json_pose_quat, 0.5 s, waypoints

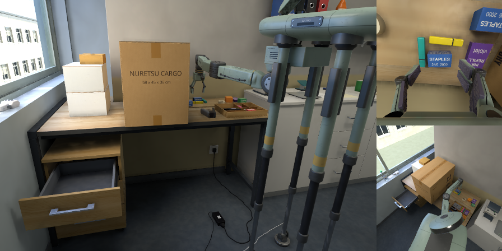R 942 -22 843, 11 -3 -99, 22 97 0, 84. Base. Camera -552 1018 1194, 79 -51 -33, -53 -85 2
{"arm": {"position": [0.942, -0.022, 0.843], "rotation": [0.056, 0.113, 0.992, -0.008], "gripper": 0.084}, "base": [0.000, 0.000, 0.000]}

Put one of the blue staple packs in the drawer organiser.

{"arm": {"position": [0.943, -0.022, 0.809], "rotation": [0.064, 0.113, 0.992, -0.009]}}
